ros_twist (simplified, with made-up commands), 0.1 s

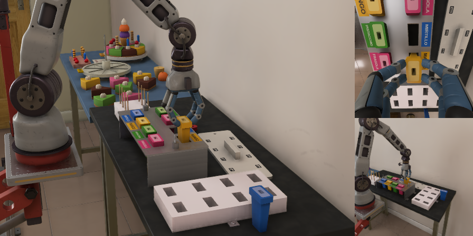R 677 -134 158, 0 0 -100, 100 1 0, 28, tips 18 -22 146, 18 22 146, -18 22 146, -18 -22 146. Camera 223 -1509 698, 28 89 -35, 95 -31 -1

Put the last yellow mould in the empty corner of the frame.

twist: {linear: {x: 0.003, y: 0.001, z: -0.094}, angular: {x: 0.00, y: 0.00, z: 0.00}}
gripper: {position: 0.014}
thumb: {thumb_x: 0.000, thumb_y: 0.000, thumb_z: 0.000}
index: {index_x: 0.000, index_y: 0.000, index_z: 0.000}
middle: {middle_x: 0.000, middle_y: 0.000, middle_z: 0.000}
ring: {ring_x: 0.000, ring_y: 0.000, ring_z: 0.000}
